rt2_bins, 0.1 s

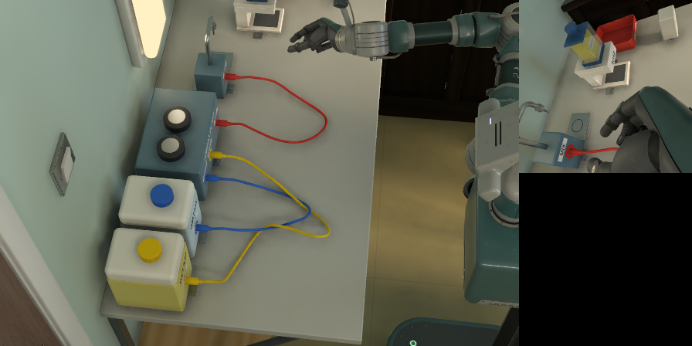R 496 -518 195, 87 17 -47, 1 -94 -34, 15, tips 15 26 124, 15 68 125, 7 44 74, -10 40 66, -22 39 59. Base. Camera 332 796 1736, 11 -52 -85, -99 -13 -4

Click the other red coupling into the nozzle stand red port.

0 128 128 128 128 128 128 216 128 128 128 128 128 128 128 128 128 128 128 128 128 128 128 128 128 128
